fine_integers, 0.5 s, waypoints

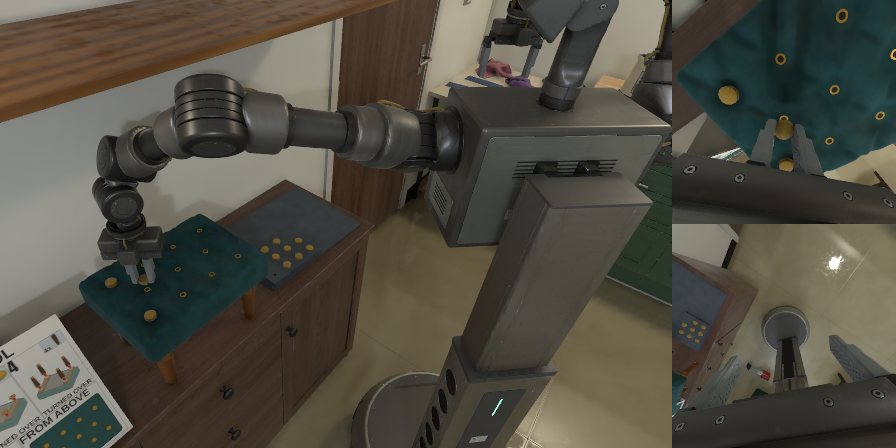R 381 -69 581, 0 0 -100, 0 -100 0, 110. L 41 800 262, 0 0 -100, -1 -100 0, 22. Base. Camera -652 525 970, 76 -14 -64, -14 -99 6
38061,-6946,58101,31414,-10,-9,11000,4128,80015,26216,31373,-210,36,2184,0,0,0

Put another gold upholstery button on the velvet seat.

38055,-6999,58103,31416,-12,-9,11000,4166,79984,24919,31377,-210,36,0,7,-1,-4
